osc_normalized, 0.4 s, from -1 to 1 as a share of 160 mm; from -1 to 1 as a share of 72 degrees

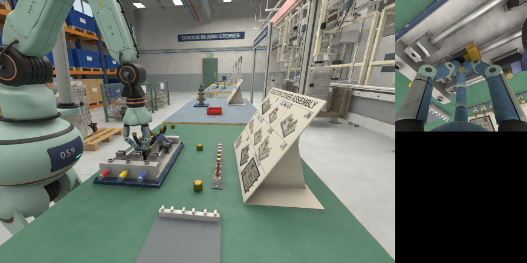R 355 25 874, 1 0 -100, 86 51 1, 7, tips 0 -11 146, 10 6 146, -10 6 146. Base. Camera 646 -556 1120, -14 95 -29, 99 14 -2

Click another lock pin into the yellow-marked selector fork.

[0.006, 0.002, 0.054, 0.000, 0.000, 0.000, 0.72, 0.000, 0.007, -0.007, 0.003, -0.006, -0.001, -0.008, -0.007, 0.008, 0.000, 0.000, 0.000]
